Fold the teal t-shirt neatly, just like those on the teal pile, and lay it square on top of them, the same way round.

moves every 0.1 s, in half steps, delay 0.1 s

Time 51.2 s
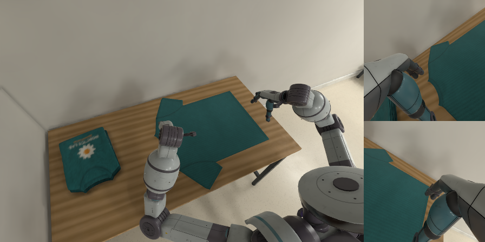C554 R621706418500600500465500594119t521486652i530630654m506630655e722720403 L493716373500600500534499406119t521514652i530370654m506370654e480751283

hold
L481496490500494500500e487484472
L453490472500484500500e467458431
L430486458500478500500e455436399
L424484454500476500500e458428389
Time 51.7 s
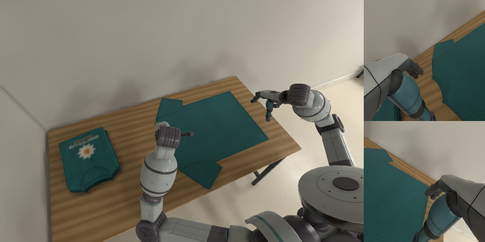C554 R621706419500600500465500594119t521486652i530630654m506630655e722720403 L487715370500600499541499409119t521514652i530370654m506370654e477748277

L424484457502476499500e466424390
L425484459503476500500e476420395
L424486457501476502500e483422396
L424484457501474502500e490436414
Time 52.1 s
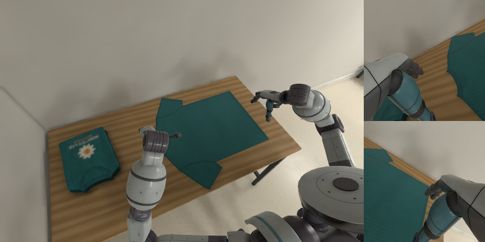C554 R621706418500600500465500594119t521486652i530630654m506630655e722720403 L471712361500600499556499417119t521514652i530370654m506370654e470732256

L425484456502474499500e496458440
L425486459502476499500
L425486459500476500500
L424486457500476503500
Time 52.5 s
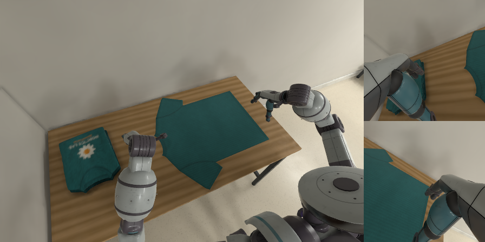C554 R621706418500600500465500594119t521486652i530630654m506630655e722720403 L455709352501600500569499428119t521514652i530370654m506370654e469722242

L424484457500476503500
L427484457501476502500
L444488469500480500500
L473496484
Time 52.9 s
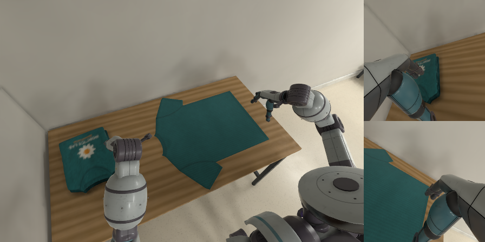C554 R621706418500600500465500594119t521486652i530630654m506630655e722720403 L440706344501600500581499441119t521514652i530370654m506370654e469717235

hold
L501500502
hold
hold
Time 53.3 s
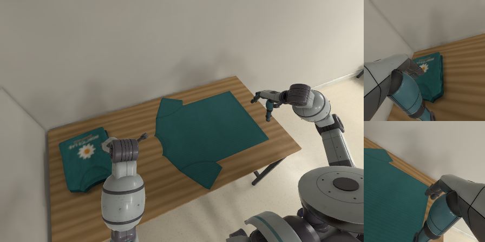C554 R621706418500600500465500594119t521486652i530630654m506630655e722720403 L438706343501600500582499443119t521514652i530370654m506370654e469717234

L481498490500494500500
L451492473500484500500
L429486460500478500500
L427484457501476502500
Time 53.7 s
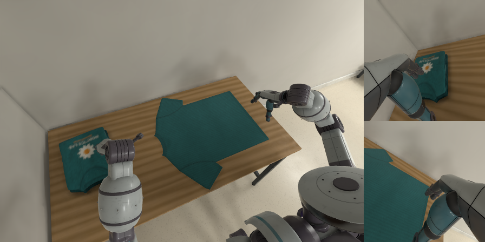C554 R621706418500600500465500594119t521486652i530630654m506630655e722720403 L432705340501600500586499449119t521514652i530370654m506370654e469716233

L427484457500476503500
L425484459498476501500
L424484457498476501500
L424486457500474503500
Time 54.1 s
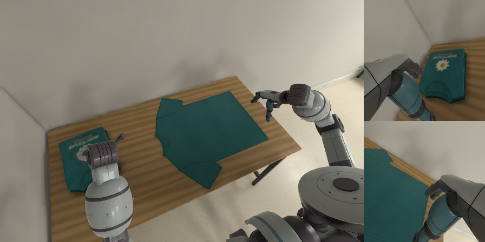C554 R621706418500600500465500594119t521486652i530630654m506630655e722720403 L417701331501600500593499464119t521514652i530370654m506370654e469714232

L424484457500474503500
L425484459500476503500
L446490470498482501500
L473496487
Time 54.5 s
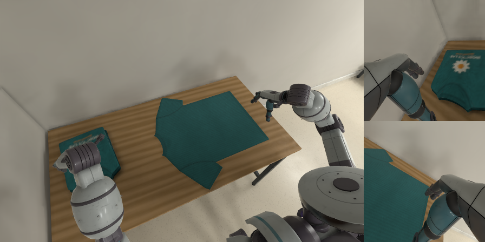C554 R621706418500600500465500594119t521486652i530630654m506630655e722720403 L401698322501600500598499481119t521514652i530370654m506370654e468714236

L493498498
hold
hold
hold
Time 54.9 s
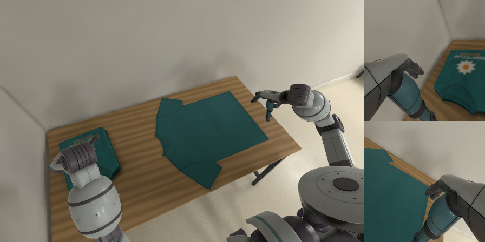C554 R621706418500600500465500594119t521486652i530630654m506630655e722720403 L399698322500600500598500483119t521514652i530370654m506370654e468714237

Le500494494
R500502500
L500500500e502490487
Re506496495 Le502488487
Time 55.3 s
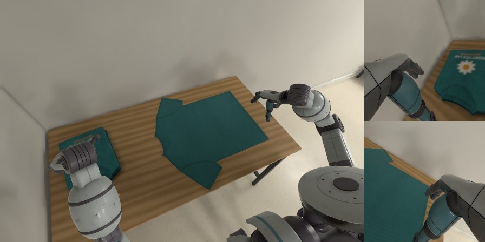C554 R621706418500600500465500594119t521486652i530630654m506630655e722720403 L399698322500600499598500483119t521514652i530370654m506370654e468713237

Re508492494 Le504482483
R500502500e509490492 L500502500e504478480
Re512488490 Le505474478
Re512486487 Le505468475
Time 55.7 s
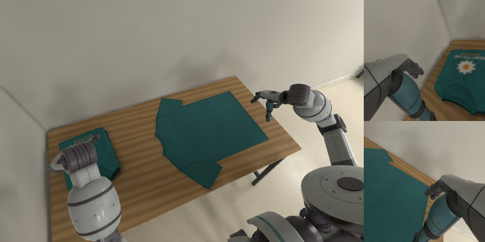C554 R621706418500600500465500594119t521486652i530630654m506630655e723719401 L399698322500600499598500483119t521514652i530370654m506370654e469709234

Re512486487 Le507462471
Re515484487 Le507458471
Re515482487 Le507456471
Re514482485 Le507454471
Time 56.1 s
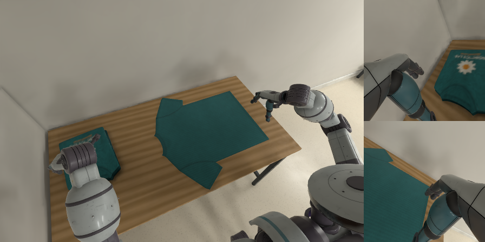C554 R621707418500600500465500594119t521486652i530630654m506630655e726716399 L399698322500600499598500483119t521514652i530370654m506370654e470702229

R501502502e515482484 Le508450469
Re517480483 Le508446469
Re517476483 L500502500e508440469
Re517476483 Le508436469
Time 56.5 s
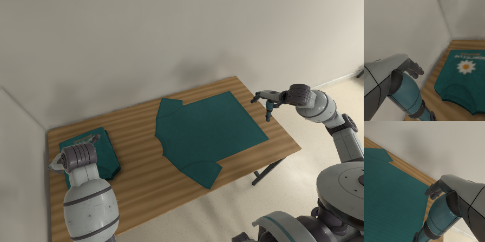C554 R621707418500600500465500594119t521486652i530630654m506630655e729712396 L399698322500600499598500483119t521514652i530370654m506370654e471692223

Re517476483 Le508436472
Re517474483 Le508436475
Re517472483 Le507438478
Re517472483 Le507440481
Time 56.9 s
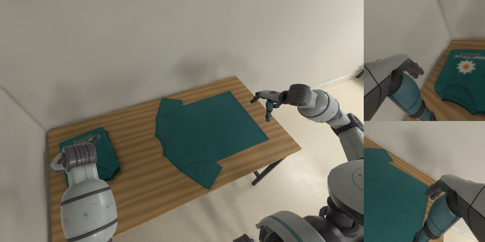C554 R621707418500600500465500594119t521486652i530630654m506630655e732706392 L399699322500600499598500483119t521514652i530370654m506370654e473680218

Re514472483 Le504444483
Re513476484 Le505452488
Re511478485 L498498501e504460489
R500500500e511480488 Le502468493
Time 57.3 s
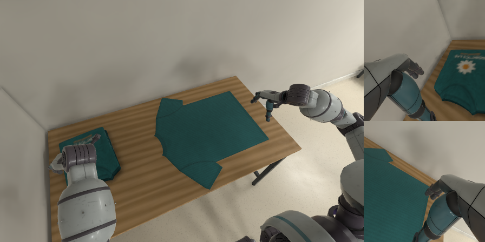C554 R621707418500600500465500594119t521486652i530630654m506630655e735701389 L399699322500600499598500483119t521514652i530370654m506370654e474669215

Re509480489 Le502472493
R500498500e508484491 L500498500e502478493
Re505486493 Le502482496
R500496500
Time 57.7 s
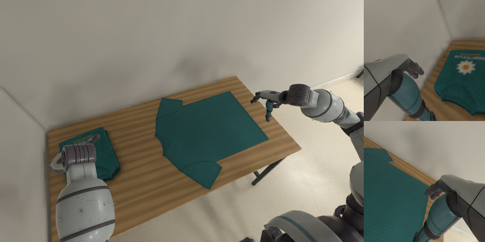C554 R621707418500600500465500594119t521486652i530630654m506630655e737697387 L399698322500600499598500483119t521514652i530370654m506370654e474663213

hold
L500498500
hold
hold
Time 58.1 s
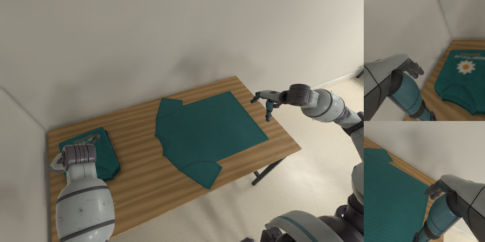C554 R621706418500600500465500594119t521486652i530630654m506630655e737696386 L399698322500600499598500483119t521514652i530370654m506370654e474662213

hold
R503502500t500501500i500499500m500499500 L507500502t500499500i500501500m500501500
R504504499t500504501i500496501m500495500 L517504504t500496501i500504501m500505500
R507508499t500508501i500492501m500492500 L528508508500502500500t500492501i500508501m500508500
R508510501t500510501i500490501m500489500 L535508510t500490501i500510501m500511500
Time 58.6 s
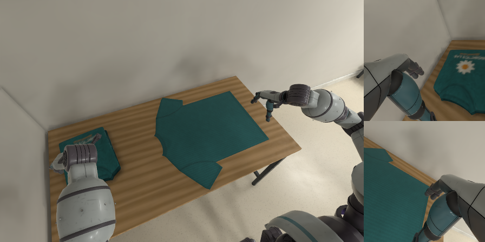C554 R621707418500600500465500594119t521488652i530628654m506629654e738696386 L401699322500600500599500483119t522512652i530372654m506371654e474662213

R510514499t500511500i500489500m500489500 L544510512502504499500t500489500i500511500m500511500e505474485
R510516499t500511500i500490500m500489500 L551514514502504499500t500489500i500510500m500511500e507470486
R513518500500498500500t500511500i500490500m500489500 L558516516500504500500t500489500i500510500m500511500e507472486
R517526499t500511500i500490500m500489500 L568522518500506500500t500489500i500510500m500511500
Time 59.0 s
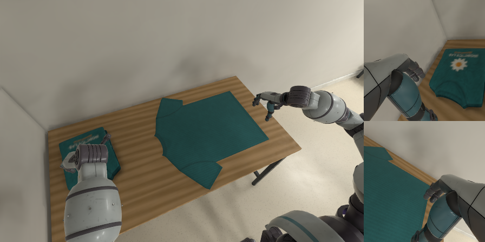C554 R623709418500600500465500594094t522501653i530614655m506615654e740696384 L409700324500600500598500480093t522499653i530386655m506385654e475657210

R518524500t500511500i500489500m500489500 L576522522500506500500t500489500i500511500m500511500
R518522500t500511500i500490500m500489500 L583520524500506500500t500489500i500511500m500511500
R520528499t500511500i500489500m500489500 L589526524500508497500t499500500i500499500m500501500
R520530499500498500500t500503500i500498500m500499500 L589526524500508497500t500492500i500505500m500503500
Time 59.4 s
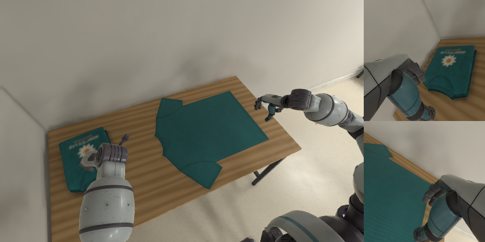C554 R626714418500600500464500593067t522514653i530601655m506602655e745698381 L425705329499600500597501477067t522486653i530399655m506398654e476653208

R519530497t501513499i500491499m500496499 L588528522500506497500t500501500i500502500
R520530499t500499500i500498500m500498500 L590530523500506500500t500497500m500505500
R517530499t500501500m500496500 L590530523500508500500t500498500i500502500m500501500
R517530499t500506500i500495500m500497500 L589530521499508498500t501484498i500510498m500505499
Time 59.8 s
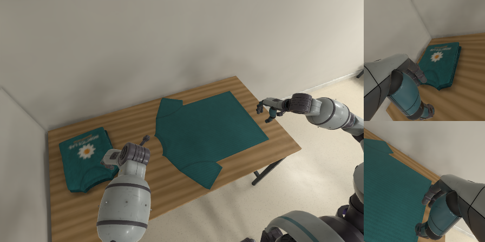C554 R630720418500600500463500593052t522523653i530594655m506597654e750700377 L441710332500600500596500473061t521483653i530402655m506401655e476654209

R517530499t499500500i500501500m500499500 L588530522500508497500t500499500i500502500m500501500
R518530500500498500500i500501500 L588530522500506497500t500499500i500501500
R517532499 L589530521499506498500t499506501i500496501m500500501
R517530499t500498500 L589532521499508498500
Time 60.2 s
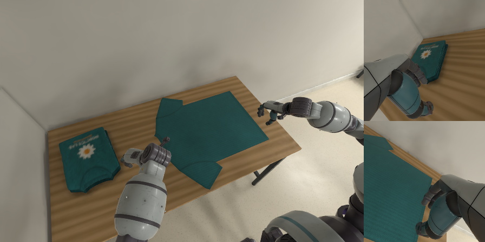C554 R634727417500600499463501593049t521524653i530593655m506594654e755701374 L461717337500600501594501467052t522478653i530406655m506404654e474662212

R516532500 L588534520500508500500m500501500
R516530500 L588534517500508500500
R516532500500498500500 L588534517500506500500
R514532498e521498485 L589534518499506498500e501570544
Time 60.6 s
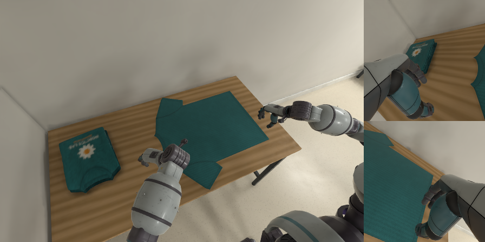C554 R637733417500600499462501593051t521522653i530594655m506594654e759703370 L480724341499600501593501462055t521480653i530404655m506404655e474675219

R514532498 L589536518499508498500
R514532498 L588538517499508498500
R514534498 L588540514500508500500
R513532500 L587540513500506500500
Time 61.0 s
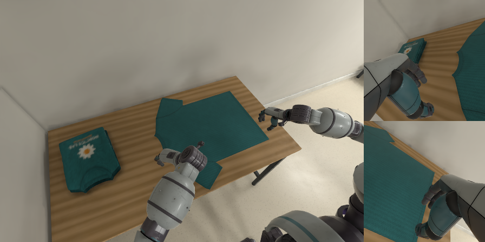C554 R640740417500600499461501592051t521522653i530594655m506594654e763703367 L498731344500600500591500458055t521480653i530404655m506404655e474689228

R513534497500498500500 L586542511500506500500
R512534498 L586544511499508498500
R512534498 L587544510499508498500e522566550
R510532499 L586544508500506500500e524564550
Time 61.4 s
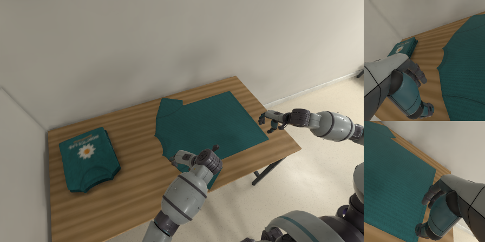C554 R643747416500600499461501592051t521522653i530594655m506594654e766704364 L516740346500600501588501453055t521480653i530404655m506404655e478704237

R510532499 L585546507500506500500e527564548
R509532498500498500500 L580546505500508500500e531562542
R507532496 L574546503499506498500e530556535
R506528498 L567542501499506498500e529548531
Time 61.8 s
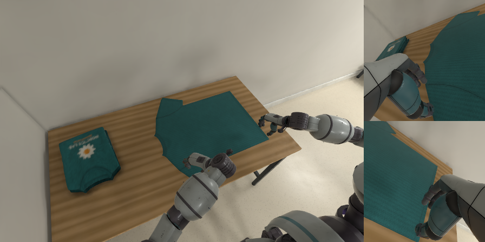C554 R645754416500600499460501592051t521522653i530594655m506594654e768705361 L533749348500600501586501449055t521480653i530404655m506404655e484717247

R504524499 L558538497500506500500
R504522499 L550534497
R504518499 L541528496500504500500
R503516497 L534526497
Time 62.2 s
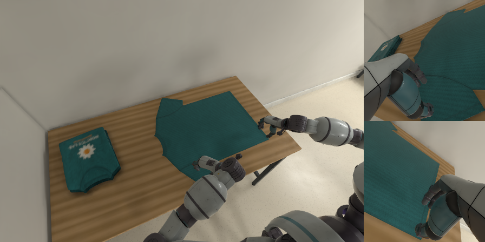C554 R646759416500600499460501592051t521522653i530594655m506594654e768706360 L545757347500600501584501446055t521480653i530404655m506404655e489727252

R502512499 L524520498
R500508500503498500500 L517516499500502500500
R500504500 L509508498
R502502499500500500500
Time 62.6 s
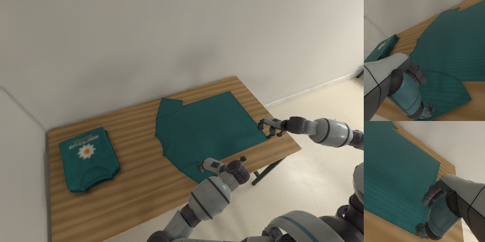C554 R646761416500600500459500591051t521522653i530594655m506594654e769707359 L551761347500600500583501444055t521480653i530404655m506404655e492731254

hold
hold
R498502501 L500502500
R498512501 L500512500
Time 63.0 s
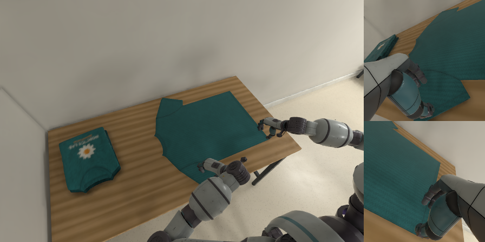C554 R646762416500600500459500591051t521522653i530594655m506594654e769707359 L551762346500600501583501444055t521480653i530404655m506404655e492731253

R500524500 L500522500
R500528500 L500526500
R500524500 L500524500
R500518500 L501518502
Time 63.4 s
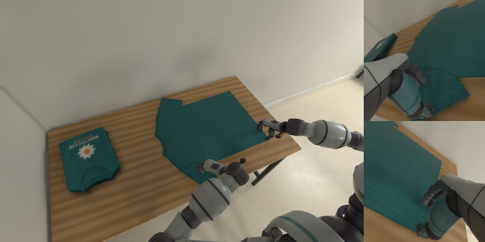C554 R646766416500600500460500591051t521522653i530594655m506594654e769709358 L551766346500600500583501444055t521480653i530404655m506404655e493732252

R500512500 L500510500
R500508500 L500506500
R500506500 L500506500
R500506500 L500506500
